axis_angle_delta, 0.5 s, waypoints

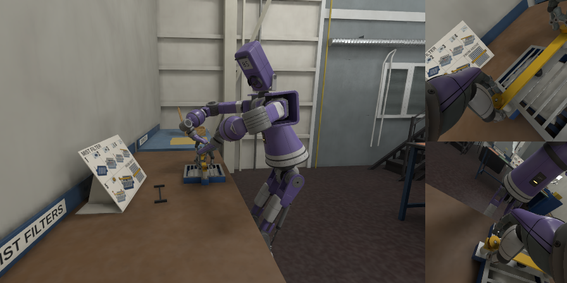R 415 -135 106, -1 1 -100, -99 16 1, 43, tips 15 18 124, 24 75 125, 6 75 125, -10 40 66. L 414 135 106, -1 0 -100, -96 27 1, 42, tips 15 -18 125, 23 -76 126, 6 -75 125, -10 -40 66. Base. Camera 481 1252 465, -9 -98 -19, -100 10 0

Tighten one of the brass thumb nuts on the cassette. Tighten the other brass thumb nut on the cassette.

right position: 0.1 0.0 0.0; rotation: 0.00 -0.01 1.00 49.6; gripper: 4.3; thumb: 0.0 0.0 0.0; index: 0.0 0.0 0.0; middle: 0.0 0.1 0.0; ring: 0.0 0.0 0.0
left position: 0.2 -0.1 0.0; rotation: 0.00 -0.01 1.00 50.1; gripper: 4.3; thumb: 0.0 0.0 0.0; middle: 0.0 0.0 0.0; ring: 0.0 0.0 0.0
base: 0.0 0.0 0.0
